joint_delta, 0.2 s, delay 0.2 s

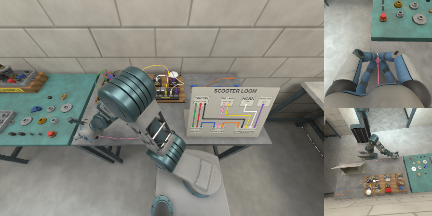R joints -67 9 16 134 -24 -10 105, 239 591 920, -3 71 -70, 73 -46 -50, 15, tips 0 -15 156, 16 0 156, 0 19 158, -19 0 157. Torso joints 576. Base. Head 2 56. Camera 13 167 1536, 55 2 -83, 3 -100 0

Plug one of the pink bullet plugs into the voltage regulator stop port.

R481521354417599805459485t500500500i500500500m500495498r505500498 B500500500
